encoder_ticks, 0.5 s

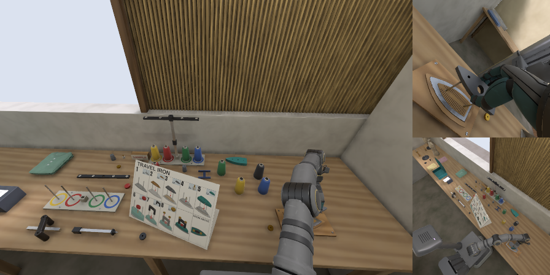R joints 18 71 -34 41 11 105 139, 431 -290 920, -1 5 -100, -100 1 2, 40, tips 13 26 104, 17 78 106, 4 80 105. Torso joints 584. Base. Camera 28 162 1574, 80 3 -59, 4 -100 0
2258,2859,1657,2518,2173,3238,3624,40,13,26,104,17,78,106,4,80,105,584,0,0,2048

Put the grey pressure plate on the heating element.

2254,2868,1660,2531,2174,3216,3624,25,17,56,89,16,54,105,4,66,104,584,0,0,2048
